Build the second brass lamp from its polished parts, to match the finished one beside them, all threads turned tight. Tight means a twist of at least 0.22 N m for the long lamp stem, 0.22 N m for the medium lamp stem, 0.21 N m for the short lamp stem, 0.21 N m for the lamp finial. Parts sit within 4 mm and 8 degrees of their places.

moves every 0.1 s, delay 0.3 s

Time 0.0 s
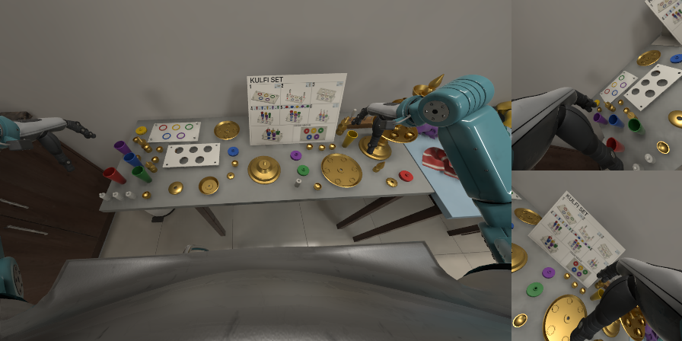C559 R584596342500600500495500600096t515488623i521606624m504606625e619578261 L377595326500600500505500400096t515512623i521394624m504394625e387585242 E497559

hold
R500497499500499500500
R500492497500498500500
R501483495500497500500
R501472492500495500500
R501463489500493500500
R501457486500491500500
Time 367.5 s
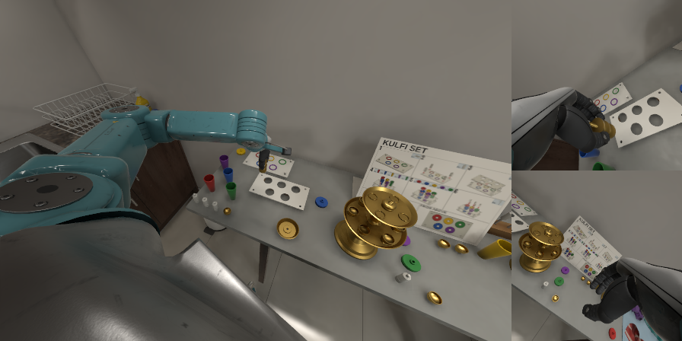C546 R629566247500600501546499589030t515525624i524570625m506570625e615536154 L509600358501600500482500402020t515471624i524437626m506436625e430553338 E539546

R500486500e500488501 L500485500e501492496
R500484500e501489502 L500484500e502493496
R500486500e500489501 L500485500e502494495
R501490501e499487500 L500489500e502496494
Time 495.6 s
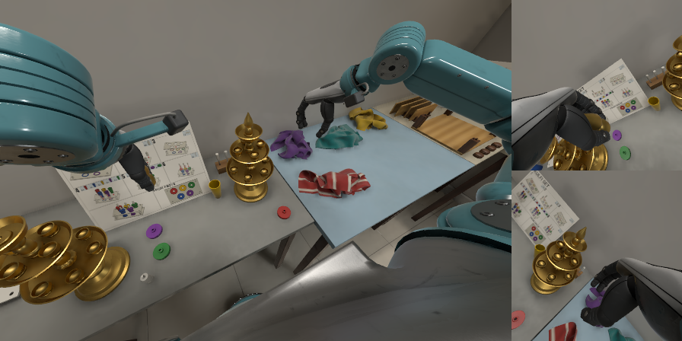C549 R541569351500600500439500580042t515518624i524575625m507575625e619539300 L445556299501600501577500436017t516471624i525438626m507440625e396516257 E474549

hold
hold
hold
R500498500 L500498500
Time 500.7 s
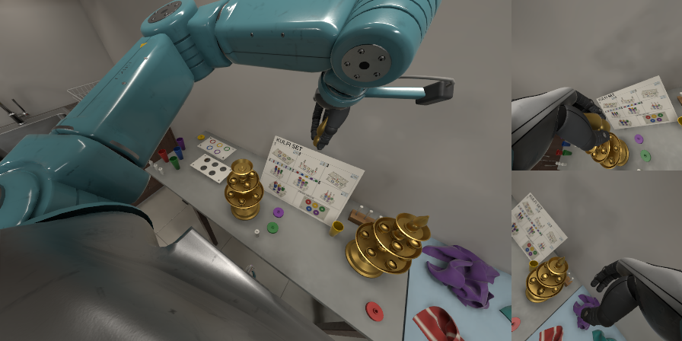C547 R629569261500600500540500592042t515518624i524575625m507575625e623548171 L534558327500600500496500400016t516470624i525438626m507439625e469513337 E535547

L469534525500484500500e479503503
L469535525500484500500e480514506
L468535525500485500500
L468535525500485500500
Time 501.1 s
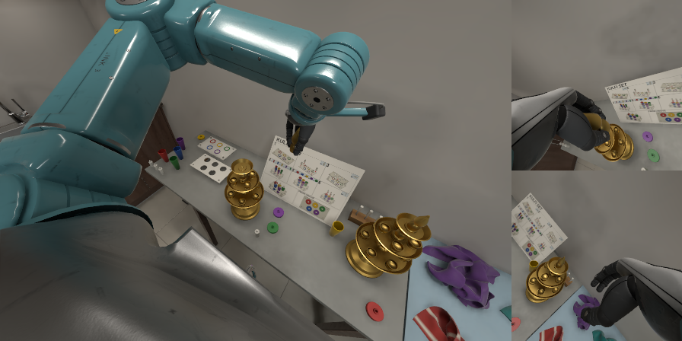C547 R630569261500600500540500592042t515518624i524575625m507575625e623548171 L521572338500600500519500402016t516470624i525438626m507439625e459511338 E535547

L468535524500485500500t504471489i496520492m499511495
L468535524500486500500
L469534525500487500500e481517501
L469534525501487500500e483516500
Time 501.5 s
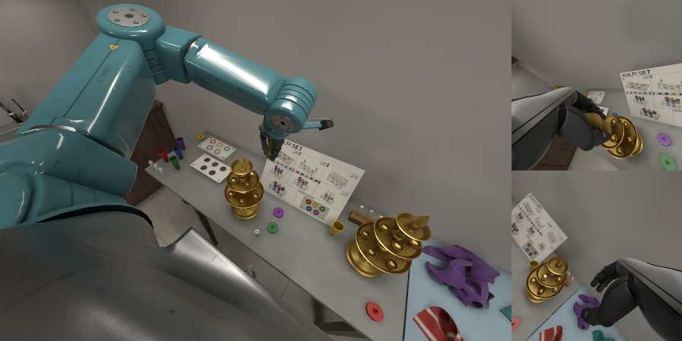C547 R630569261500600500540500592042t515518624i524575625m507575625e623548171 L508588348501600500540499409016t516470624i525438626m507439625e449521340 E535547

L470532523501488500500e481521500
L473528521500489500500
L481520516500492500500
L488513509501495500500
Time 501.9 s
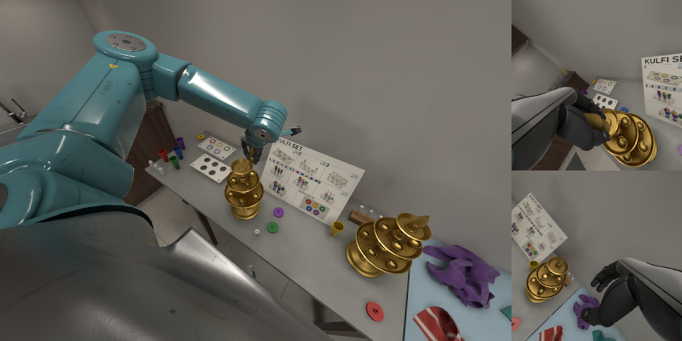C547 R629569261500600500540500592042t515518624i524575625m507575625e623547171 L496601358501600500555500417016t516470624i525438626m507439625e440529341 E535547

L495505504
hold
hold
hold
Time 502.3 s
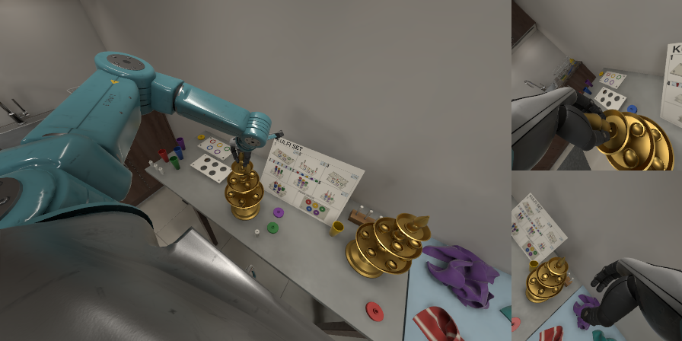C547 R630569261500600500540500592042t515518624i524575625m507575625e623548171 L488610363501600500564500423016t516470624i525438626m507439625e437533340 E535547

hold
L500502500
L500504500
L500505500
L501505500
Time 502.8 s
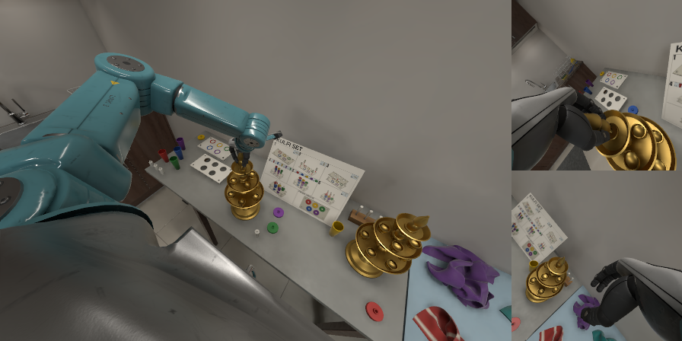C547 R630569261500600500540500592042t515518624i524575625m507575625e623548171 L488610364501600501564500423016t516470624i525438626m507439625e437534340 E535547

L500506500
L500506500
L500505500t505471489i495521492
L500503500
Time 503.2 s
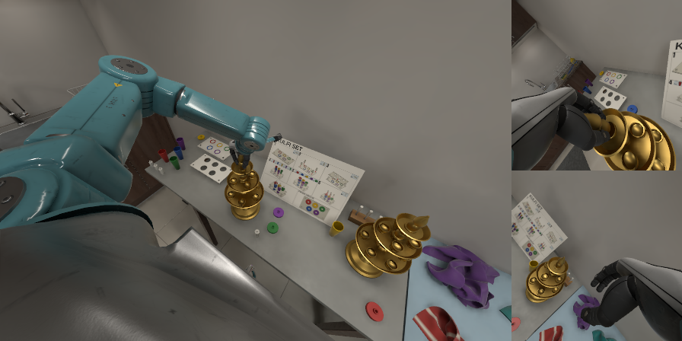C547 R630569261500600500540500592042t515518624i524575625m507575625e623548171 L488613364501600500564500423016t516470624i525438626m507439625e438535341 E535547

hold
hold
L500501500499505500500
L500501500499512500500
L500501500500521500500e485495497
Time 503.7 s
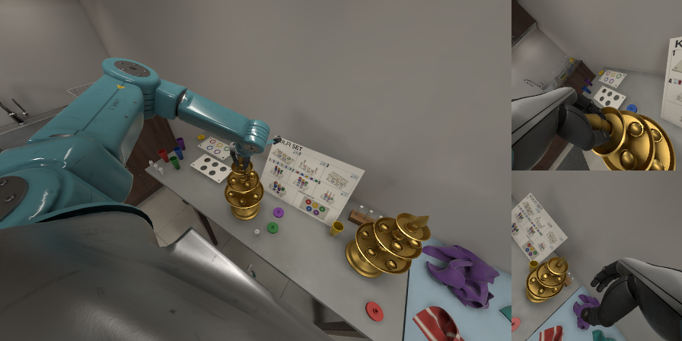C547 R630569261500600500540500592042t515518624i524575625m507575625e623548171 L488614364501600501564500423017t516471624i525438626m507439625e438536341 E535547

L500501500500531500500
Re500500499 L500501500500541500500e462505487
L500501501500549500500
L501501500500553500500e452511476
